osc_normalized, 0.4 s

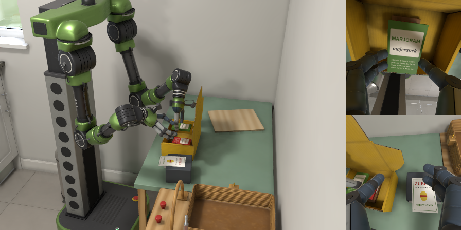R 491 -186 1017, 77 34 -54, 34 -94 -10, 70, tips 0 -44 145, 12 43 147, -12 43 147. L 456 12 920, 0 1 -100, 12 -99 -1, 52, tips 0 35 145, 12 -34 147, -12 -35 146. Base. Camera 954 -1569 1905, -27 83 -49, 95 32 1

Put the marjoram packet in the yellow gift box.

[0.000, 0.000, 0.000, 0.000, 0.000, 0.000, -0.10, 0.000, 0.000, 0.000, 0.000, 0.000, 0.000, 0.000, 0.000, 0.000, 0.009, 0.006, -0.094, 0.000, 0.000, 0.000, 0.41, 0.000, 0.000, 0.000, 0.000, 0.000, 0.000, 0.000, 0.000, 0.000, 0.000, 0.000, 0.000]
